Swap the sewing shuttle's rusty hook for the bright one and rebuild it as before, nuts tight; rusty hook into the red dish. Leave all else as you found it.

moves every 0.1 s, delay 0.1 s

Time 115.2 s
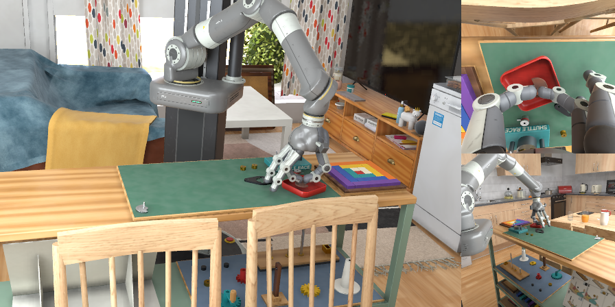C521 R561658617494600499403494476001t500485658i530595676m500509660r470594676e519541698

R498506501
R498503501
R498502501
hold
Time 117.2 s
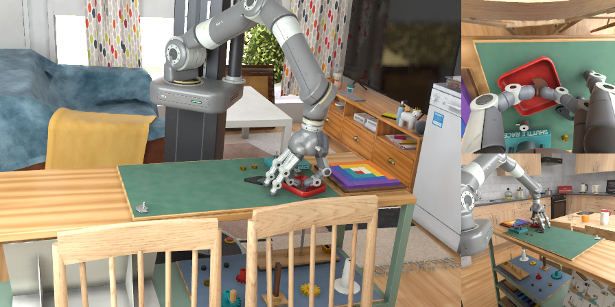C521 R561660617494600499403493476010t500482658i530595676m500515659r470594676e520542698

R494478500498500489500i500517491m500503501r500518490
R488466498496500480500i500521487m500502500r500520489e475475500
R474464493495500475500t500499500i500519487r500519488e461471496
R465470489494499474500i500512491r500514489e456475493
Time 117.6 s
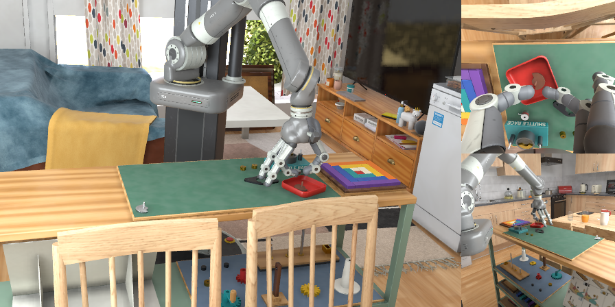C521 R559650616514599495404512476013t500481658i530612667m500518660r470612667e511532699

R460475486492499476500i500510492r500509492e461483493
R459479487491500478500r500506495e470491493
R459483487491500480500r500504497e477497492
R457485485490500482500i500502498e477500489
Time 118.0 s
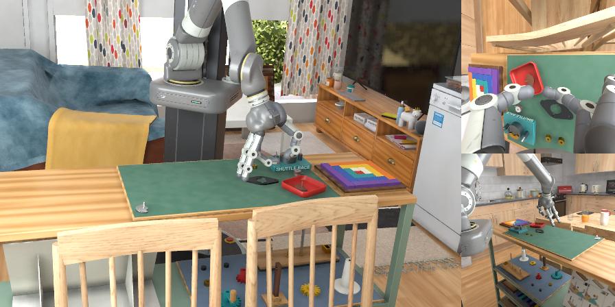C521 R543639610546587484413541471014t500481658i530623658m500518660r470624658e488518699

R454486484489501483500e472501487
R450486483488501484500e470503485
R446488482486501487500e474506486
R444492481486502492500e479507487
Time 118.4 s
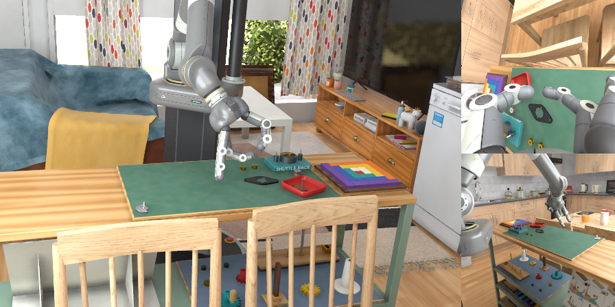C521 R527632603564571472424555465014t500481658i530624657m500518660r470625657e471515697

R444497480488503498500
R446500480491503504500
R449506480495503510500
R450510481499502515500
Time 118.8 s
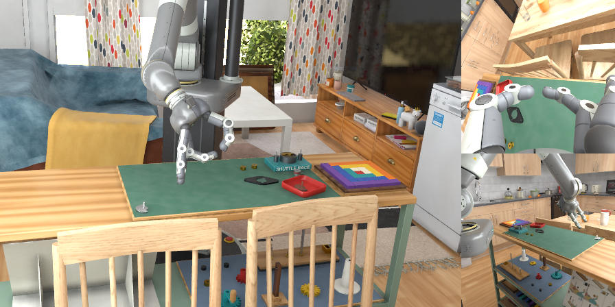C521 R498630591565563457424550458014t500481658i530624657m500518660r470625657e460516694

R453514481503501520500
R455518481507501524500
R459521481511501526500e530529470
R461522481514500527500
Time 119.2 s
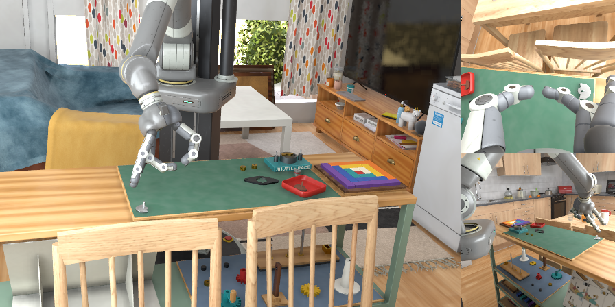C521 R474638581543581461412528462014t500481658i530625657m500518660r470625657e463519690

R460524481516499526500
R461525483518500524500
R468525487518500521500
R478523491517499519500
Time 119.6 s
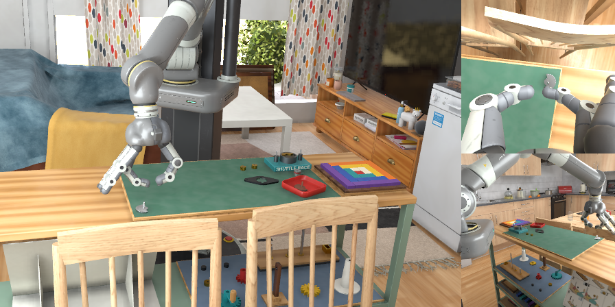C521 R458648572510598484407503464014t500481658i530625657m500518660r470625657e475536676

R489517497512500513500
R497509501
R499502503501500502500
hold
